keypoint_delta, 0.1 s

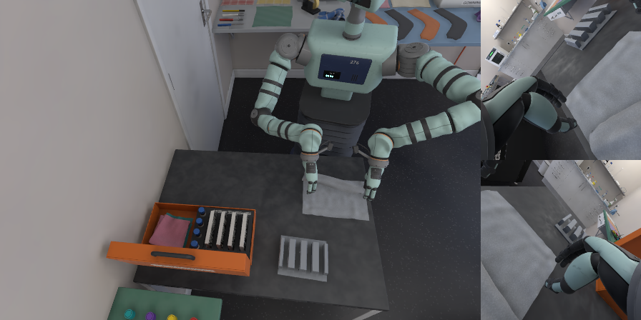R 196 939 549, 0 100 -3, -9 -3 -100, 32, tips 13 16 105, 18 61 105, 4 62 105. L 397 938 514, -1 100 -3, 19 3 98, 32, tips 13 -17 105, 18 -62 105, 3 -62 105. Base. Camera 1010, -6 80 59, 100 8 0

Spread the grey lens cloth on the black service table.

R495507466501501505498501496t500500500i500500500m500501500 L497507470501501505500501496t500500500i500500500m500499500
